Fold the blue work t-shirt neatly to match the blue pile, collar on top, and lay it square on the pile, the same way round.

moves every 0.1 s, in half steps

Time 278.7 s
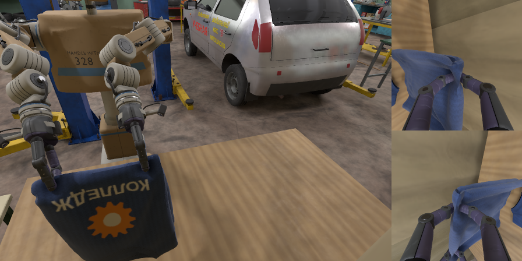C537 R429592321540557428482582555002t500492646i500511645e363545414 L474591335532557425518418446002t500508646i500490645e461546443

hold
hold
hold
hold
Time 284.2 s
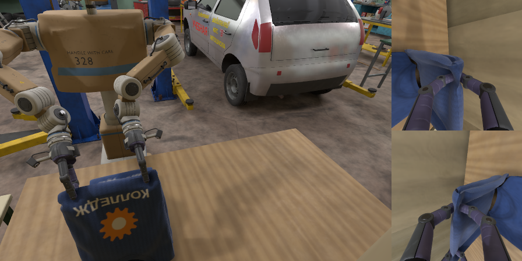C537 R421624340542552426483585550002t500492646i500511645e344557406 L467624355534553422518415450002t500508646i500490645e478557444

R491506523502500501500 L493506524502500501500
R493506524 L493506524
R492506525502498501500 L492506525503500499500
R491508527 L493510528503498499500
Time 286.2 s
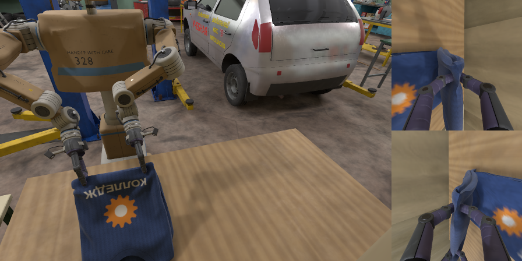C537 R413642365541557429481582554002t500492646i500511645e339564405 L459642380534557425519418447002t500508646i500490645e478569445

R494514518 L495514520
R495512516 L497512517
R498506511 L498506511
hold
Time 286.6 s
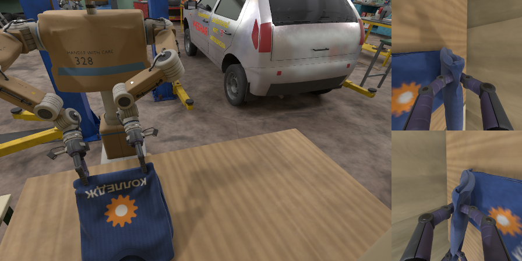C537 R412645368541557429481582554002t500492646i500511645e339566405 L458645383533557425519418446002t500508646i500490645e477572445

hold
hold
hold
hold
L500496504
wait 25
R497502510 L497502510
R495508516 L495508516
R493514519 L492512521
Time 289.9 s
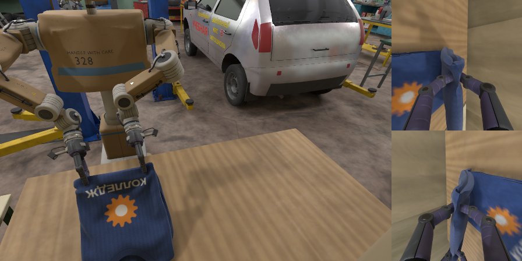C537 R412646369541557429481582554002t500492646i500511645e339567405 L457646384533557425519418446002t500508646i500490645e477573445

R493514519 L492514521
R494514522 L493516524
R493516524 L493516524
R492518525 L492518525
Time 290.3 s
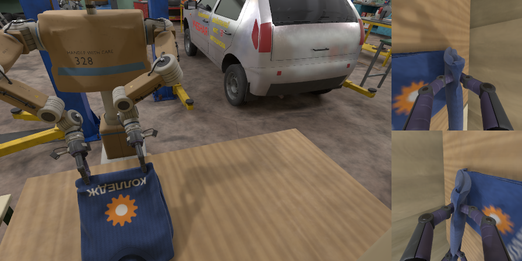C537 R410650373541557429481582554002t500492646i500511645e339569406 L456650388533557425519418446002t500508646i500490645e476577446

R492520525 L491520527
R492520525 L492520530
R491520527 L490520529
R490522529 L492522530
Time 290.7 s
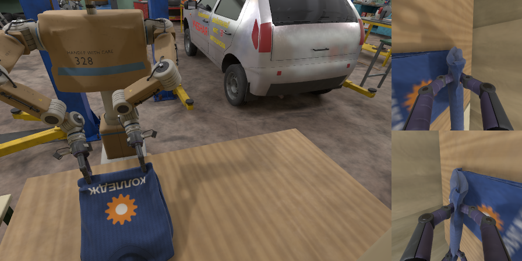C537 R409654378541557429481582554002t500492646i500511645e341571406 L454655393533557425519418446002t500508646i500490645e474582447

R491524532 L491522532
R492522530 L491522532
R492522530 L489522531
R489524531 L489522531e501540519
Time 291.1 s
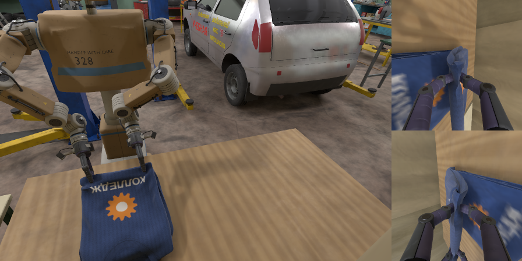C537 R407660383541557429481582554002t500492646i500511645e343575408 L452660399533558425520418446002t500508646i500490645e472588449

R491524532 L491522532e509546524
R492522530 L492522533e511542525
R492522530 L492522533498500499500e507534523
R490522529 L491520532e507528520
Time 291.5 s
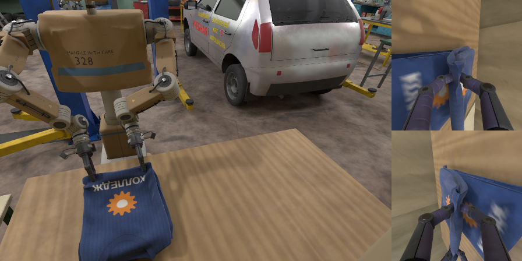C537 R405665389541557429481582554002t500492646i500511645e346578409 L450666404534557425519418446002t500508646i500490645e473598455

R491522527e504524509 L491520532e506524517
R493520528e481542509 L492518530e507520516
R491520527e462558513 L493516528e506516513
R491516527e464560518 L491514527e504512509
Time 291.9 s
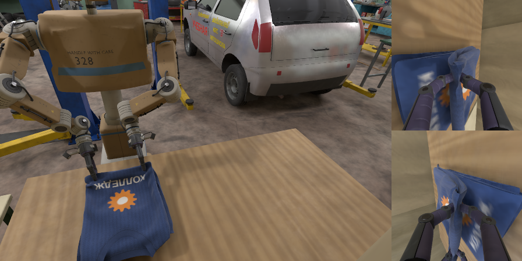C537 R404670395541557429481582555002t500492646i500511645e343586411 L449670410534557425519418446002t500508646i500490645e475603459

R491514527e471556522 L491514527e501510510
R490512524e480548523 L491512527e499510509
R492510521e487542522 L493510524e500508507
R492510521e491536520 L494510522e500508507
